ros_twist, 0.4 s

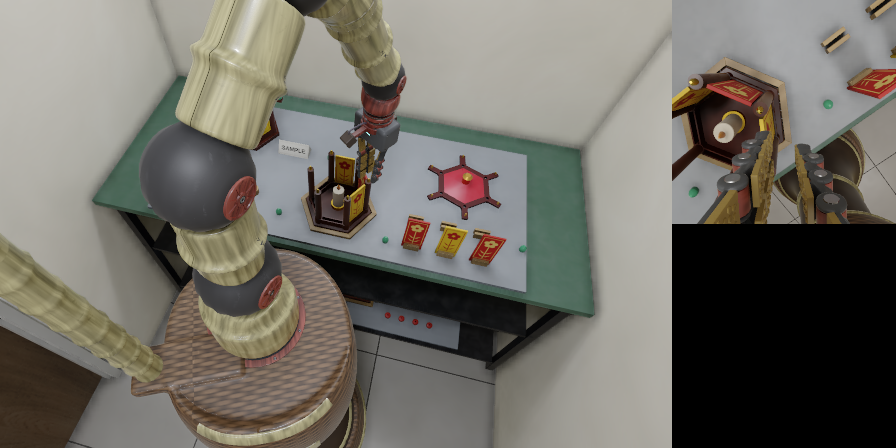R 363 -298 251, 0 0 -100, -86 -51 0, 19. Base. Camera -259 -82 1039, 52 -11 -84, -19 -98 2

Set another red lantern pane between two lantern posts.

twist: {linear: {x: -0.120, y: -0.202, z: -0.028}, angular: {x: 0.00, y: 0.00, z: -0.65}}
gripper: {position: 0.022}
cmd_vel: {linear: {x: 0.000, y: 0.000}, angular: {z: 0.000}}
